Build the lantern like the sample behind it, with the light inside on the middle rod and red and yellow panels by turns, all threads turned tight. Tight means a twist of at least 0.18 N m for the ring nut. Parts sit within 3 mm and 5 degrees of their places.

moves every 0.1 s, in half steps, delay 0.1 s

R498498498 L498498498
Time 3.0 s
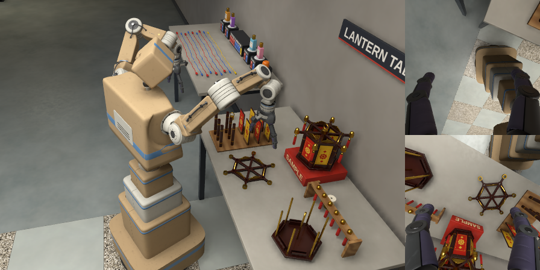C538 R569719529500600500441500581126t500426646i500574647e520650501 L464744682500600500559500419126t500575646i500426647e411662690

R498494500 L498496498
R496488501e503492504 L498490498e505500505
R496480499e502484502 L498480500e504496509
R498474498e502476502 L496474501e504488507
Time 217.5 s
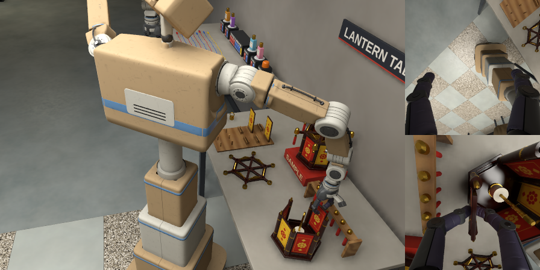C538 R625764465498600499407498463000t500492645i500509645e602644456 L445664616500600500590500457126t500575646i500426647e393589601

hold
hold
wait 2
R498498498
R498500498
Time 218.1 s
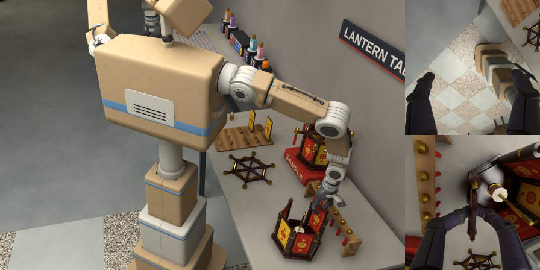C538 R624764464498600499407497463000t500492645i500509645e602644455 L445664616500600500590500457126t500575646i500426647e393589601

R498504498
R498508498
R498510498
R498508498
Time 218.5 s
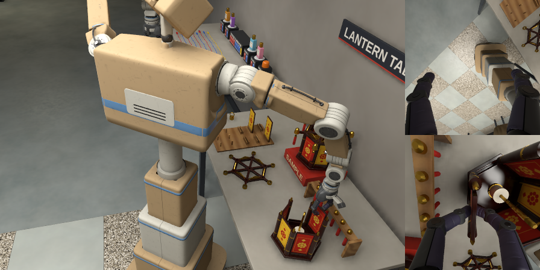C538 R624766465497600499407497463000t500492645i500509645e601645456 L445664616500600500590500457126t500575646i500426647e393589601

R498508498
R498508498
R498508498
R496508499
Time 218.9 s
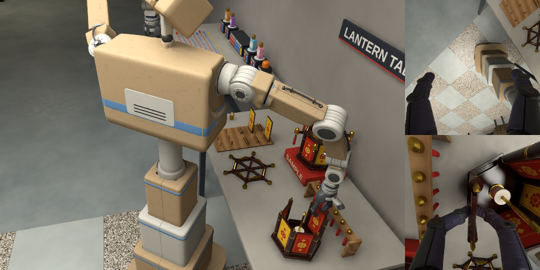C538 R625769465497600499407497463000t500492645i500509645e601648457 L445664616500600500590500457126t500575646i500426647e393589601

R498510498
R498508498
R498508498
R498506498
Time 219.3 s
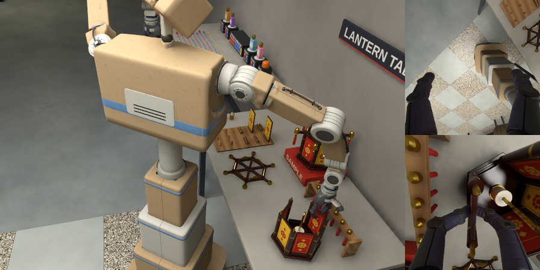C538 R624771464497600499407497463000t500492645i500509645e601650458 L445664616500600500590500457126t500575646i500426647e393589601

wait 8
Rt500511495i500482491
Rt500502499i500497499
Rt500498500i500502500
Rt500496500i500504500
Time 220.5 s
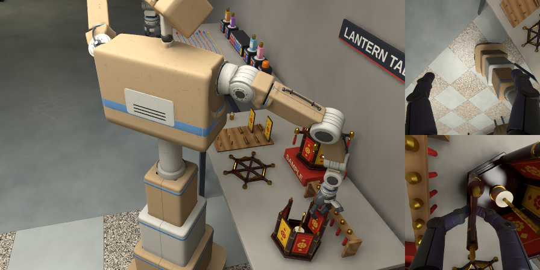C538 R624772464498600499407497463002t500491645i500510646e600651458 L445664616500600500590500457126t500575646i500426647e393589601

Rt500494500i500505500
Rt500493500i500506500
Rt500495501
Ri500503501
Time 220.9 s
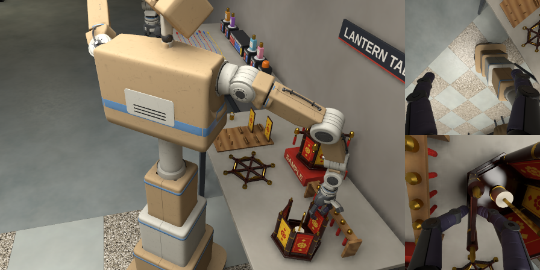C538 R624772464498600499407497463014t500484645i500515646e600651458 L445664616500600500590500457126t500575646i500426647e393589601

R498486500
R498466500
R498440500t500496500i500503500
R496414501500506500500
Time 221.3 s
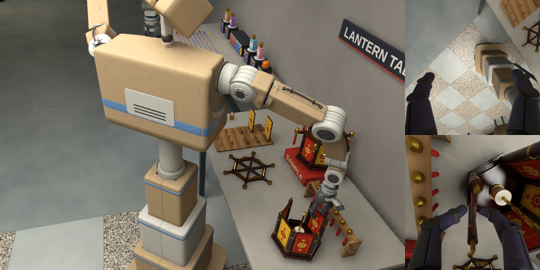C538 R625768465498600499407498463018t500483646i500517647e601649457 L445664616500600500590500457126t500575646i500426647e393589601

R498400509500516500500i500503500
R499398527500528500500
R500410549500534500500
R501426573500538500500
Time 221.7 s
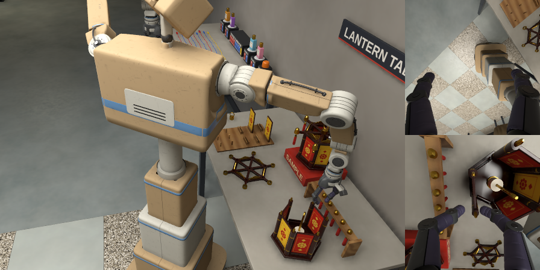C538 R625749468499600499403498477025t500479646i500520647e602632452 L445664616500600500590500457126t500575646i500426647e393589601

R501440592500538500500
R502446600500538500500
R502448600500536498500
R502448598500536498500
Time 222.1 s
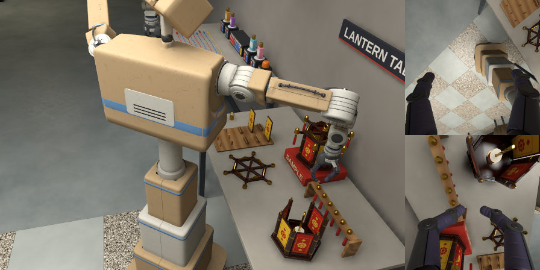C538 R626737487499600500400499504025t500479646i500520647e603629453 L445664616500600500590500457126t500575646i500426647e394589601

R502454587500532500500
R500462569500526500500
R499474545500518500500
R496486521
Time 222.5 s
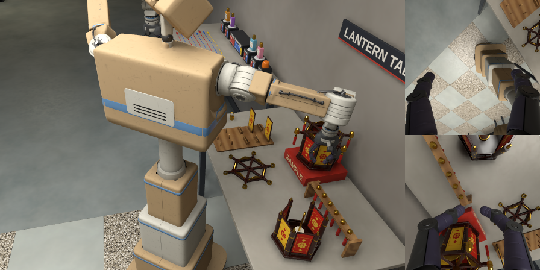C538 R627728504500600500403500524025t500479646i500520647e605636460 L445664617500600500590500457126t500575646i500426647e393589601

R497494505
hold
hold
hold
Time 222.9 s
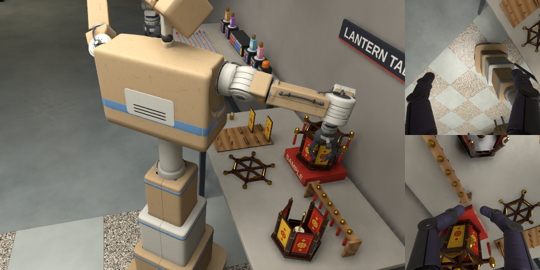C538 R627728506500600500404500526025t500479646i500520647e605637462 L445664616500600500590500457126t500575646i500426647e393589601

hold
B502501503
B507505508
B514509515
B520513522
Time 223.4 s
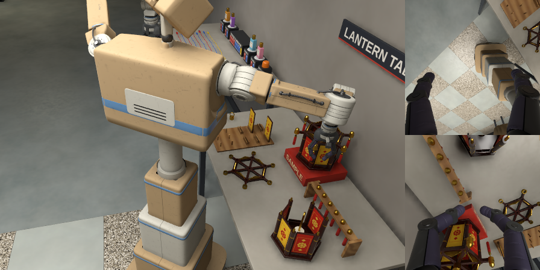C538 R627728508500600500403500525025t500479646i500520647e605637465 L444664617500600500591500458126t500575646i500426647e392589602

B526517529
B530520535
B535523540
B539526544
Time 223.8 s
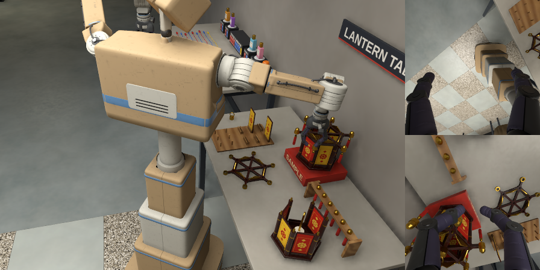C538 R624728533500600500402500518025t500479646i500520647e606638488 L433664627500600500594500465126t500575646i500426647e383589608

B541528547
B544530551
B544530551
B545531552
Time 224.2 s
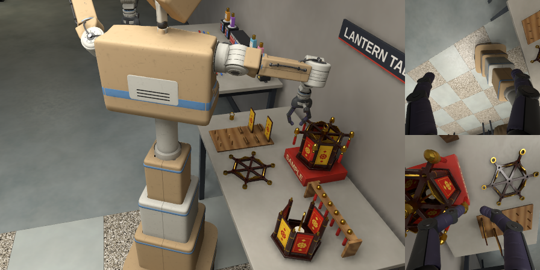C538 R616728574500600500400500504025t500479646i500520647e604637526 L414664641500600500598500478126t500575646i500426647e367589615

B543530549
B542528548
B540527546
B535524541
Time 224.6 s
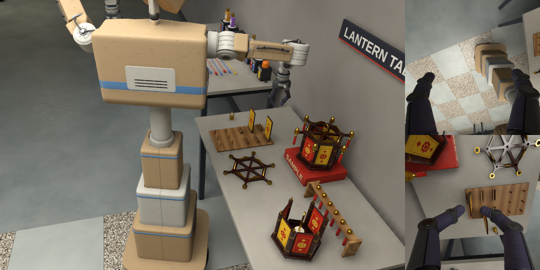C538 R601728616500600500401500490025t500479646i500520647e596637567 L391664653500600500600500492126t500575646i500426647e348589620

B531521536
B527517530
B522514524
B515510517
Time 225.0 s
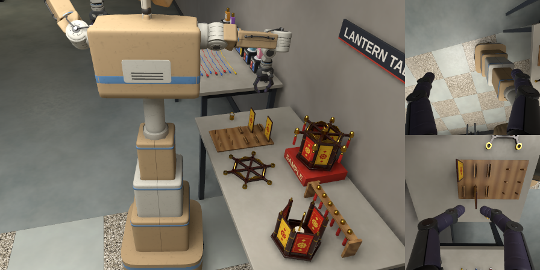C538 R586727646500600500402500479025t500479646i500520647e586637596 L372664660500600500600500503126t500575646i500426647e334588623

B509506510
hold
hold
hold
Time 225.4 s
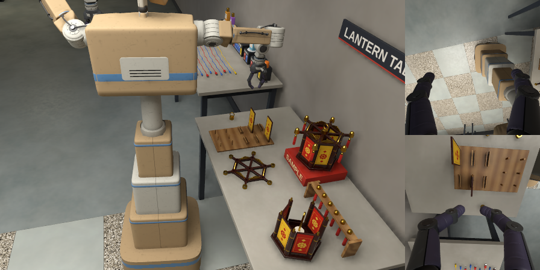C538 R580727655500600500403500476025t500479646i500520647e582637606 L366664662500600500600500507126t500575646i500426647e329588623

hold
hold
hold
hold
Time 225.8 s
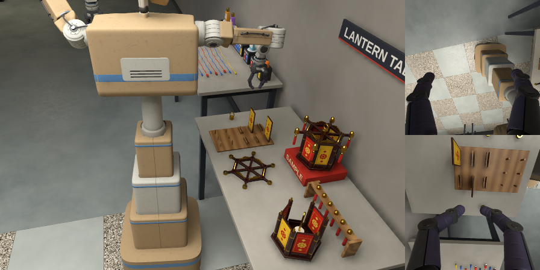C538 R581728654500600500403500476025t500479646i500520647e582637606 L367664661500600500600500507126t500575646i500426647e330589623

hold
hold
R500516492500502500500
R500540490500506500500
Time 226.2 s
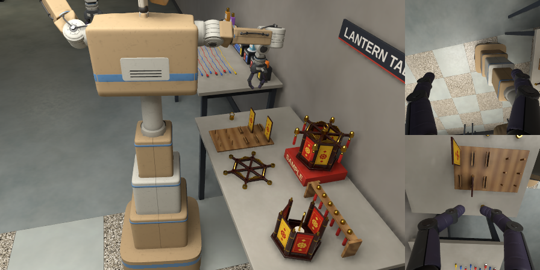C538 R580728654500600500403500476025t500479646i500520647e582637606 L367664662500600500600500507126t500575646i500426647e330589623

R498566492
R499582494
R497594496
R499596496
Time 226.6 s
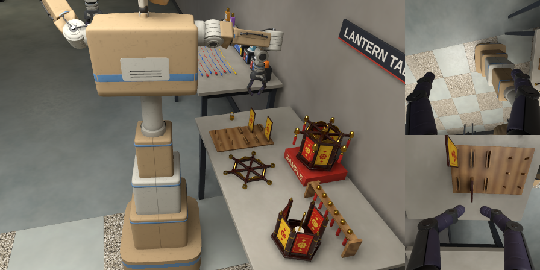C538 R581740653499600499402499478025t500479646i500520647e581643608 L367664662500600500600500507126t500575646i500426647e330589623

R498598498
R497592496
R497582496
R499566496
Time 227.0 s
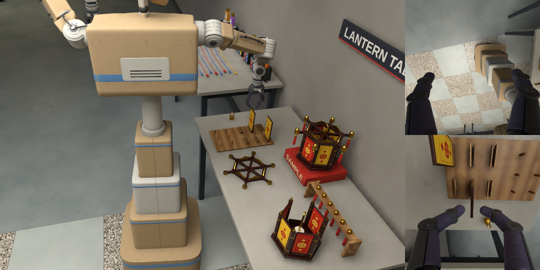C538 R581761653499600499402499478025t500479646i500520647e575656612 L367664662500600500600500506126t500575646i500426647e330589623

R498550498
R498534498
R498516498
hold
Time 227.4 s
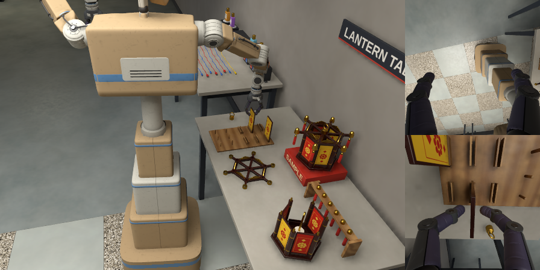C538 R581773653499600499402499478025t500479646i500520647e569664616 L367664662500600500600500507126t500575646i500426647e330589623

hold
hold
R498496498
R498498500502498500500t500505500i500495500
hold
